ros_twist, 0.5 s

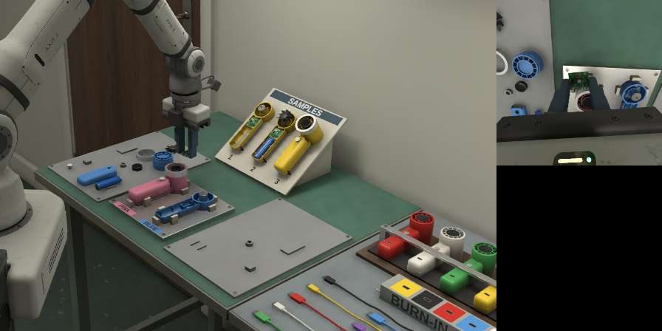R 527 -331 87, 1 0 -100, -65 -76 -1, 28. Base. Camera -1230 -451 942, 89 -1 -45, 0 -100 2

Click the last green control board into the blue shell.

twist: {linear: {x: -0.235, y: -0.019, z: -0.018}, angular: {x: -0.01, y: 0.00, z: -0.23}}
gripper: {position: 0.023}
cmd_vel: {linear: {x: 0.000, y: 0.000}, angular: {z: 0.000}}
